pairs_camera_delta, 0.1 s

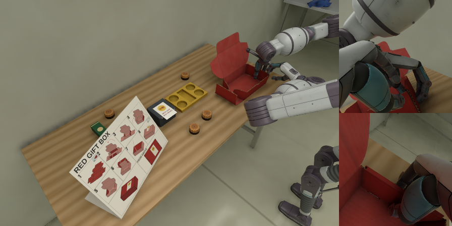R 579 -248 1446, -11 72 68, 69 -44 57, 6, tips 20 43 153, 30 70 153, 6 69 153. L 630 -237 1328, -36 5 93, 48 87 14, 26, tips 22 -35 153, 30 -81 155, 6 -82 154. Base. Camera 1697, -4 -69 -72

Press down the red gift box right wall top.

R: position x=+0 y=+2 z=+1 rotation rx=-0.1 ry=-0.1 rz=-0.1 grip=-6 thumb thumb_x=+0 thumb_y=+7 thumb_z=-2 index index_x=+0 index_y=-5 index_z=-2 middle middle_x=+0 middle_y=-2 middle_z=-1 | L: position x=-5 y=-4 z=+15 rotation rx=+0.5 ry=-0.1 rz=+0.3 grip=+2 thumb thumb_x=+0 thumb_y=+1 thumb_z=+0 index index_x=+0 index_y=-1 index_z=+0 middle middle_x=+0 middle_y=+0 middle_z=+0
